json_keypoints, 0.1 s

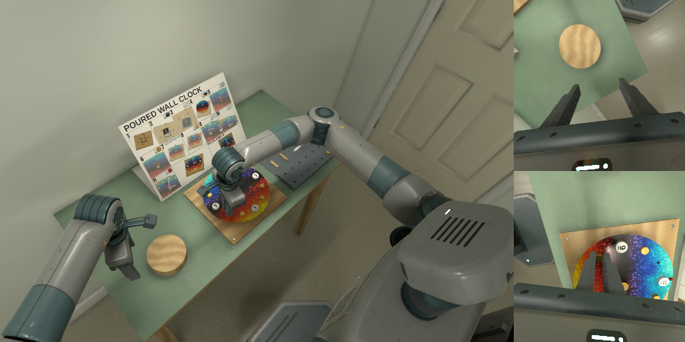R 556 -33 53, 0 0 -100, 96 -30 0, 14. L 586 286 155, 0 0 -100, -90 44 0, 80. Base. Camera 198 318 980, 35 -47 -81, -73 -68 8
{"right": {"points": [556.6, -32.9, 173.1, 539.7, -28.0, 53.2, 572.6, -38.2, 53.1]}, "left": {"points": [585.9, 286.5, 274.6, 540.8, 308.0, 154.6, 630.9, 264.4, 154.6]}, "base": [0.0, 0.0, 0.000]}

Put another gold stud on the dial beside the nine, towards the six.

{"right": {"points": [556.9, -31.1, 165.7, 543.9, -27.0, 45.7, 569.4, -34.9, 45.7]}, "left": {"points": [586.0, 286.8, 274.5, 541.0, 308.3, 154.4, 631.0, 264.7, 154.5]}, "base": [0.1, 0.1, 0.000]}
